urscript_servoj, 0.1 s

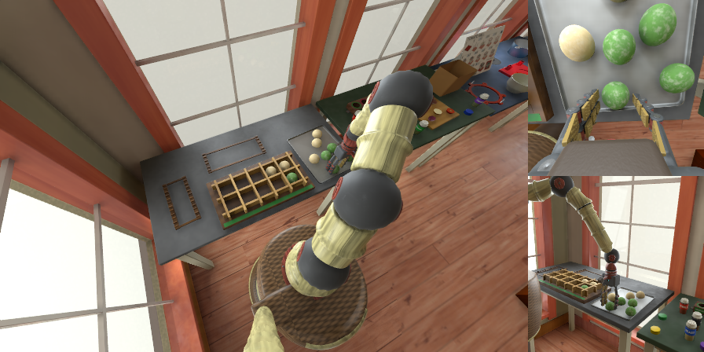R joints 48 25 37 87 1 31 -51, 407 -418 839, 0 1 -100, 4 -100 -1, 69. Torso joints 251. Base. Camera 38 159 1727, 46 -20 -87, -39 -92 0
servoj([0.8409, 0.4409, 0.6426, 1.5207, 0.0113, 0.5386, -0.8889])
rq_move(122)
set_torso([0.251])
set_base([0.000, 0.000, 0.0000])

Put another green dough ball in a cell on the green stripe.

servoj([0.8407, 0.4423, 0.6447, 1.5202, 0.0109, 0.5320, -0.8893])
rq_move(157)
